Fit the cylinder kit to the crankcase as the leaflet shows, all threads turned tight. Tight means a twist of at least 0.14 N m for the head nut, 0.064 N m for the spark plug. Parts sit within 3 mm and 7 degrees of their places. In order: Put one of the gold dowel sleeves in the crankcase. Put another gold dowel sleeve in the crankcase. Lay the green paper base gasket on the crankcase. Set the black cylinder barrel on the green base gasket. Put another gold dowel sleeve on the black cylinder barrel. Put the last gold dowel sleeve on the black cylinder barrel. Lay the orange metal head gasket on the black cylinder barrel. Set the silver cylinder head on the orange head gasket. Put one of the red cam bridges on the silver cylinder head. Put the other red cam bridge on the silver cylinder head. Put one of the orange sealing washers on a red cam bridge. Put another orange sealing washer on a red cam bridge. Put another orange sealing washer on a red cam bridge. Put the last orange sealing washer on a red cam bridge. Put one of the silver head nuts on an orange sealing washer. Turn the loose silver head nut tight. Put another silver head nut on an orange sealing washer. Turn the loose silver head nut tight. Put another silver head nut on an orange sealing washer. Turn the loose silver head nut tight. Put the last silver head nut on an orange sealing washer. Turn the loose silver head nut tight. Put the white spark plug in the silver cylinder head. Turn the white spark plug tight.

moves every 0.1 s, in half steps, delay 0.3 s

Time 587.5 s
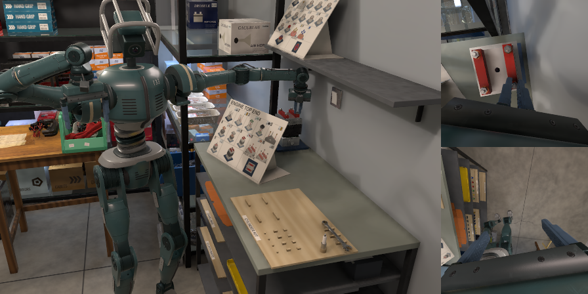C523 R399611542500600500418500443110e331585553 L604664743503596528599500489012e528611724

L502504498500558500500
L502504498500556500500e476482526
L502504498500556500500
L502504498500558500500
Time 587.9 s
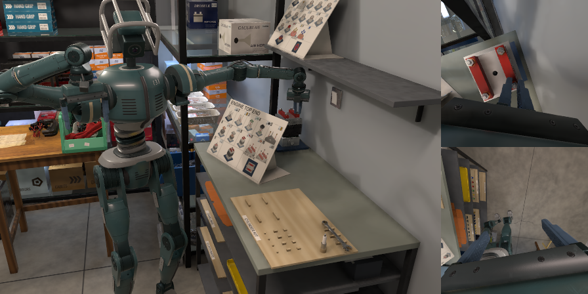C523 R399611542500600501418500443110e331585553 L604664743512596525592500460012e523606730

L502504498500558500500
L500504500500556498500
L500504500500556498500
L500502500500558500500
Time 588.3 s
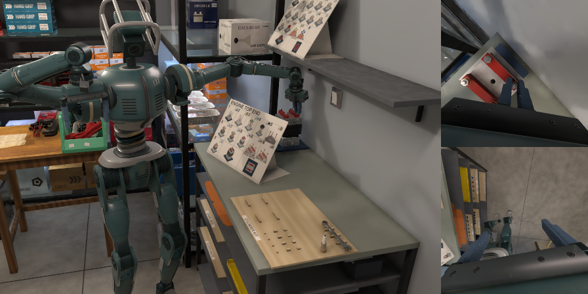C523 R399611542500600501418500443110e331585553 L604664742520596518567500426012e519603734

L500502500500558500500
L500502500500556500500
L500502502500556498500
L500502502500558498500
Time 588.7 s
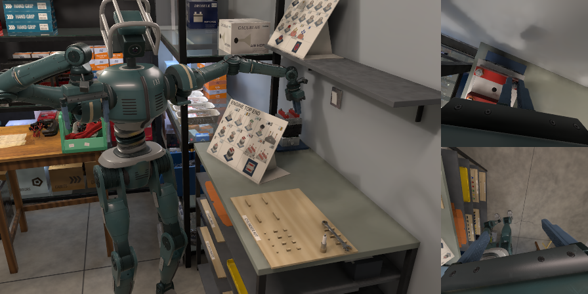C523 R399611542500600501418500443110e331585553 L604664742526596508531500405012e516602737

L500502502500558498500
L500502502500556500500
L500502502500556498500
L500502504500556498500
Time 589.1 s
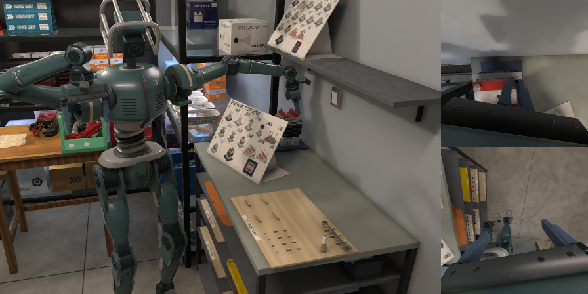C523 R399611541500600501418500443110e331585553 L604664742527596496490499401012e516604737

L500500504500556498500
L500500504500540498500
L500500504502518498500
hold
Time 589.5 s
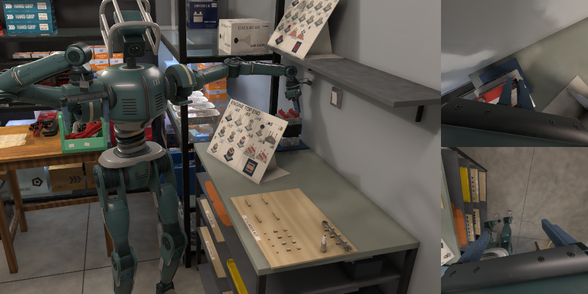C523 R399611541500600501418500443110e331585553 L604664741524596485451499413012e519608735

L502502506500502500500
hold
hold
hold
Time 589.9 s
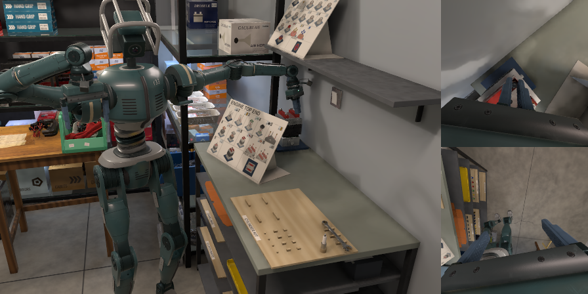C523 R399611542500600500418500443110e331585553 L604664741522596483440499420012e520608734

L502500506502500500510
hold
hold
hold
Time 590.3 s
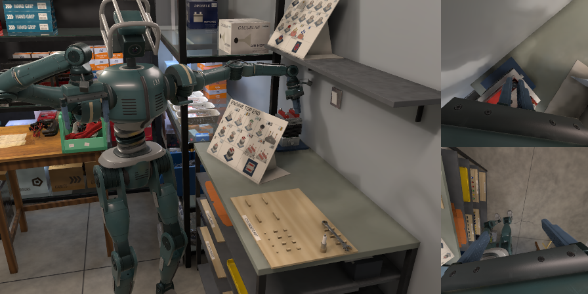C523 R399611541500600501418500443110e331585553 L604664741521596483440499420014e520608733

L500500500500494500500
L500500500500462500500
L500500504500426500500
L500500504500410502500
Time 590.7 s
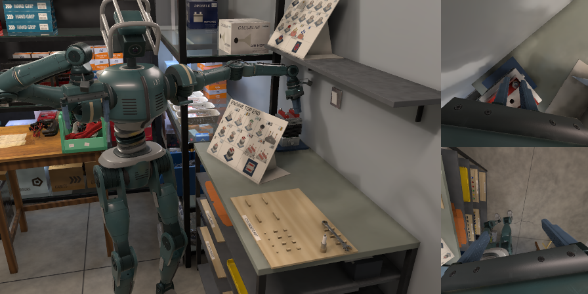C523 R399611542500600500418500443110e331585553 L604664742522596484441499419022e520608734

L500500502498406502500
L500502500498406502500
L500502502500412500500
L500502502500444500500
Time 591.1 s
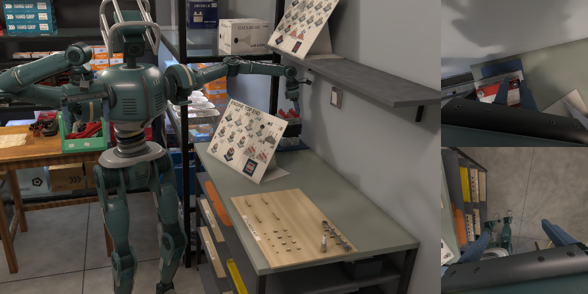C523 R399611542500600500418500443110e331585553 L604664742527596499498500400022e515604737

L498502500500478500485
hold
hold
hold
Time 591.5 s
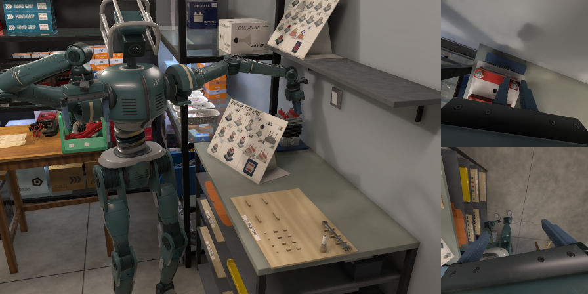C523 R399611542500600500418500443110e331585553 L604664742526596511539500408022e516602736

hold
hold
hold
hold
L502504502500502500500
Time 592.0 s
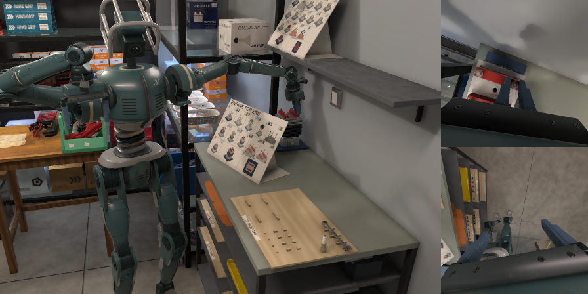C523 R399611541500600501418500443110e331585553 L604664742526596511539500408013e516602736

L502504502500512500500
L502504502500522500500
L502504502500526500500
L502502502500526500500
L502502502500518500500
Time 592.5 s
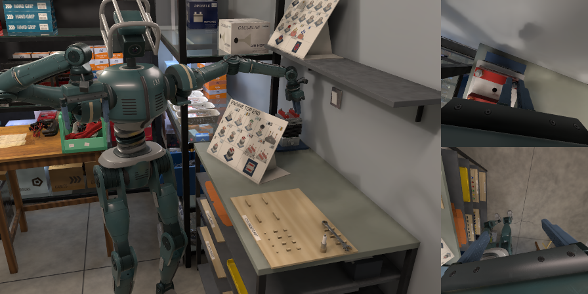C523 R399611541500600501418500443110e331585553 L604664742526596509534500406012e516602737

hold
hold
L502502502500516500500
L502502502500530500500
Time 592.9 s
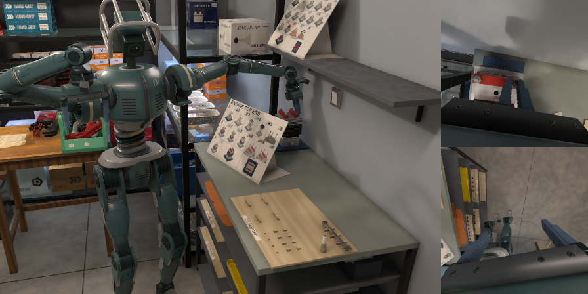C523 R399611541500600501418500443110e331585553 L604664742527596505521499402012e516602737

L502502502500536498500
L502502502500536498500
L502502504502524498500
L502502504
